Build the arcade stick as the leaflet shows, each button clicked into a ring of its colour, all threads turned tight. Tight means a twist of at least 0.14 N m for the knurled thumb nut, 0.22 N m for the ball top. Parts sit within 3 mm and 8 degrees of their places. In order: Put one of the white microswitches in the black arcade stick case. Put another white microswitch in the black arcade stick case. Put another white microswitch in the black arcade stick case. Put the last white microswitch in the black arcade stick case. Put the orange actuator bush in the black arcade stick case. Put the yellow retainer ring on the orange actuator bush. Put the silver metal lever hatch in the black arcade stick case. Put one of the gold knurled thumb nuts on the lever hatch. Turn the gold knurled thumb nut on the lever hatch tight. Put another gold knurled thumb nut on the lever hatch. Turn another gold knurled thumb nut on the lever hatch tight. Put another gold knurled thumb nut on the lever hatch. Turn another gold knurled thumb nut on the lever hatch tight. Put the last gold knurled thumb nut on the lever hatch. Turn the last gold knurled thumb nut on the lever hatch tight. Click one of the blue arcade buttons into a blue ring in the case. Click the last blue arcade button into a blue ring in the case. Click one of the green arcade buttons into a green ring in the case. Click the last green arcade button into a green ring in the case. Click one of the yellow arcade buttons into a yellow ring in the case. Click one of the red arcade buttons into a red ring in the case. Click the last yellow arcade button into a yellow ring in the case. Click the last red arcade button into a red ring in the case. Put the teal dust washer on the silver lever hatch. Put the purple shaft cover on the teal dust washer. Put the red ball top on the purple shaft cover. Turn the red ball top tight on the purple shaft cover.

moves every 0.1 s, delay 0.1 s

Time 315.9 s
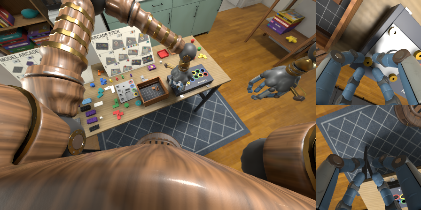C566 R641630326500600500423500563030t500475678i525500679m500525679r476500678e672562230 L538658361502600504455497589031t500525679i525500678m500475679r475500679e444540365

L499502501499452498500e511496499
L499502501499452498500e510496499
L499502501499453498500e512494498
L499501501499453498500
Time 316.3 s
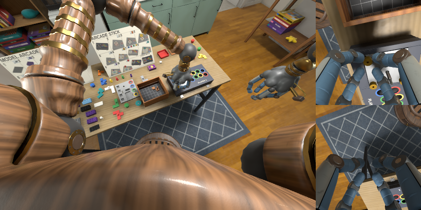C566 R641630326500600500423500563030t500475678i525500679m500525679r476500678e672563230 L539659360502600504407500537031t500525679i525500679m500475679r475500679e445538365

L499501502499453498500e509497499
L499502501499453498500e509497499
L499502501499452498500e511494498
L499501501499452498500
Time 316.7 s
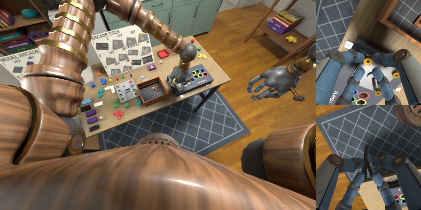C566 R641630326500600500423500563030t500475678i525500679m500525679r476500678e672562230 L539659361501600504403503476031t500525679i525500679m500475679r475500679e445537365

L499501501499453498500e510494498
L499501501499453498500
L499501501499453498500e511494498
L499502501499453498500
